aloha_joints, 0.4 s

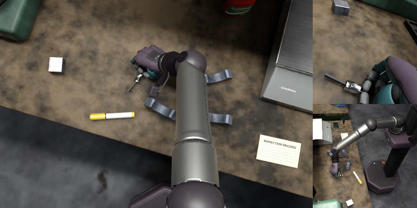R joints -21 77 -10 46 59 53 -76, 663 318 -1, -20 9 -97, 43 90 0, 0, tips 17 36 106, 19 53 109, 7 45 63, -10 43 56, -22 42 51. Torso joints 790. Camera 472 223 864, 12 3 -99, 28 -96 1
[-0.369, 1.342, -0.175, 0.797, 1.026, 0.920, -1.319, 0.00, 0.017, 0.036, 0.106, 0.019, 0.053, 0.109, 0.007, 0.045, 0.063, -0.010, 0.043, 0.056, -0.022, 0.042, 0.051, 0.790]

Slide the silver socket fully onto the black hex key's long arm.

[-0.369, 1.343, -0.175, 0.796, 1.026, 0.920, -1.320, 0.04, 0.017, 0.034, 0.106, 0.018, 0.061, 0.108, 0.007, 0.043, 0.072, -0.010, 0.042, 0.062, -0.021, 0.039, 0.057, 0.790]
